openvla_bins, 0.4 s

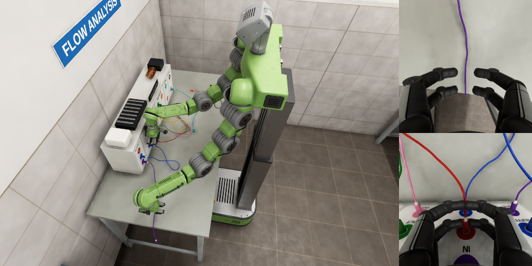R -291 53 1459, -10 61 78, -16 77 -62, 0, tips 19 -6 132, 18 4 132, -18 11 131, -18 -11 131. L -249 414 1238, 0 49 87, 100 5 -3, 26, tips 19 21 131, 18 -21 131, -18 -21 130, -18 21 131. Base. Camera 1284, 0 -63 -78

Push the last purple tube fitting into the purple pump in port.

128 128 128 128 128 128 0 128 128 128 128 128 128 128 128 128 128 128 128 128 139 164 128 128 128 12 128 119 124 128 142 121 128 142 122 128 114 121 128 128 128
